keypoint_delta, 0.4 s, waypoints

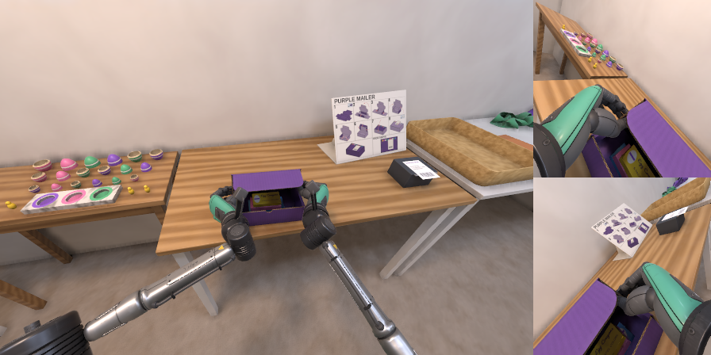R 113 432 468, -47 34 82, 87 -2 50, 0, tips 17 39 124, 19 53 126, 4 52 124, -12 58 121, -27 51 108. L -106 433 438, 24 34 91, 97 1 -26, 3, tips 16 -40 123, 22 -58 126, 5 -57 127, -13 -52 120, -27 -50 109. Base. Head 0 35. Camera 561, 0 65 76, 100 0 0

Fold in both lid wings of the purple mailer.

R499502502499502498498502498t501517493i501488495m500498499r500500500l499501501 L498495478521503493482501504t500513500i500487499m500488499r500486501l498483500 B500500500 E501501
